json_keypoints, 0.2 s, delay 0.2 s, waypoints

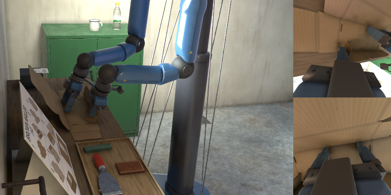R 484 -113 19, 39 -6 -92, -16 -99 0, 93. L 433 88 54, 12 -42 -90, -18 -90 40, 0. Base. Camera 943 1462 708, -45 -81 -37, -88 47 6
{"right": {"points": [437.6, -105.4, 129.3, 493.3, -57.1, 19.0, 475.0, -169.0, 19.0]}, "left": {"points": [418.2, 138.6, 161.4, 431.2, 78.9, 57.6, 434.8, 96.9, 49.7]}, "base": [0.0, 0.0, 0.000]}

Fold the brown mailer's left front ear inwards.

{"right": {"points": [436.6, -106.2, 113.5, 489.0, -56.9, 1.9, 472.3, -169.3, 2.2]}, "left": {"points": [399.4, 110.0, 153.7, 412.3, 48.2, 51.1, 415.9, 66.2, 42.7]}, "base": [-0.2, -0.2, -0.001]}
